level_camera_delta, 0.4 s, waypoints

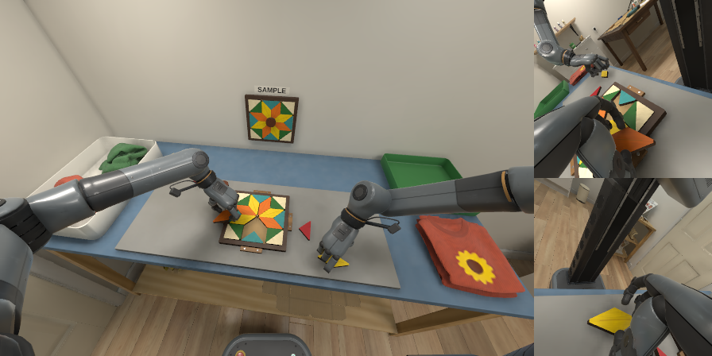R 198 597 230, 0 100 -1, -75 0 -66, 25, tips 17 18 108, 27 75 109, 6 44 75, -13 40 66. L -138 579 370, -2 100 0, -92 -1 38, 20, tips 17 -21 108, 26 -70 109, 6 -45 64, -13 -42 57. Base. Camera 631, 0 73 68, 100 0 0

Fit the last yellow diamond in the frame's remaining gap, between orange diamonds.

R500500500500500500501t500501500i500500500m500500500r500500499 L577507471501451499485t500494498i499507497m500500500r500501500 B500500500
